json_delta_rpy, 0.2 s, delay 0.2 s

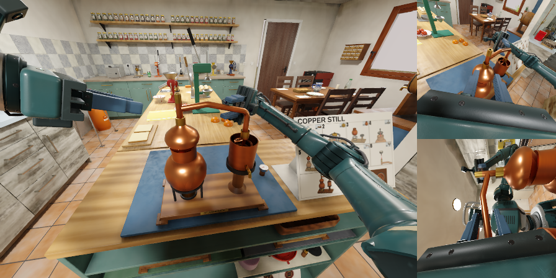R 448 -177 336, -59 79 18, 2 24 -97, 34. L 404 41 377, 47 -78 -40, -86 -52 0, 33. Base. Head -17 31. Camera 116 -26 457, 82 -24 -51, -28 -96 0

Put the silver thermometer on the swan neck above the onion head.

{"right": {"position": {"x": 8.2, "y": -9.8, "z": -3.5}, "rotation": {"roll": -1.2, "pitch": -0.7, "yaw": -1.5}, "grip": 0.56}}
